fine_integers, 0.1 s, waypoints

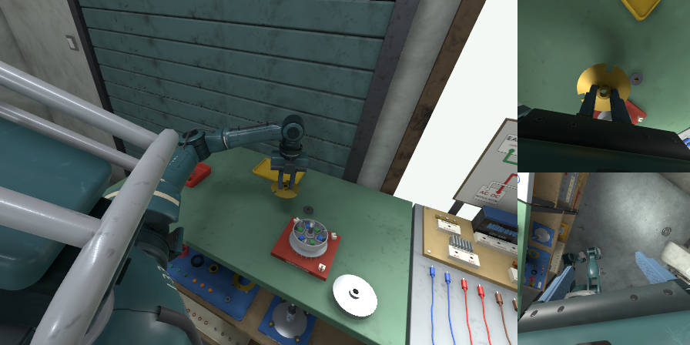R 384 -317 322, 0 0 -100, 0 -100 0, 110. L 426 459 125, 0 0 -100, 98 -21 0, 24. Base. Camera 202 -155 633, 17 80 -58, 98 -18 4
38428,-31746,32152,31407,-29,3,11000,42596,45888,12496,24438,19739,47,2438,0,0,0

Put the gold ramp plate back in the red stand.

38395,-31732,32222,31409,-28,7,11000,43052,42759,14496,27214,15690,52,0,-11,-50,12
